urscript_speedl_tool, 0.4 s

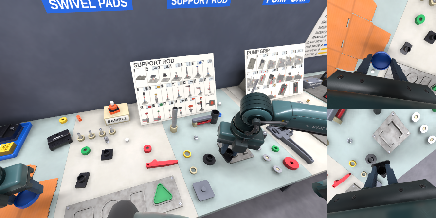R 220 429 287, 4 99 13, 96 0 -27, 25. L -366 426 152, -8 98 17, 91 0 41, 52. Base. Camera 537, 0 65 76, 100 0 0

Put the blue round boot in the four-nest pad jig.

speedl(in_tool([0.000, 0.000, 0.000, 0.00, 0.00, 0.00]), a=5) # right
rq_move(222) # right
speedl(in_tool([0.000, 0.000, 0.000, 0.00, 0.00, 0.00]), a=5) # left
rq_move(158) # left
set_base([0.039, 0.122, 0.083])
